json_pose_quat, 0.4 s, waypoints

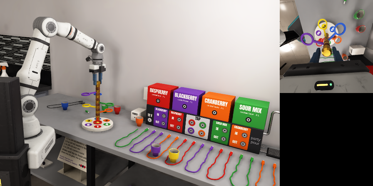R 444 -317 1163, 0 0 -100, 85 -53 0, 41. Base. Camera -1110 -522 1518, 97 -5 -26, -4 -100 5
{"arm": {"position": [0.444, -0.317, 1.163], "rotation": [0.001, 0.876, 0.483, -0.001], "gripper": 0.041}, "base": [0.000, 0.000, 0.000]}

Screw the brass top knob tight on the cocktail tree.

{"arm": {"position": [0.444, -0.318, 1.163], "rotation": [0.002, 0.575, 0.818, 0.000]}}
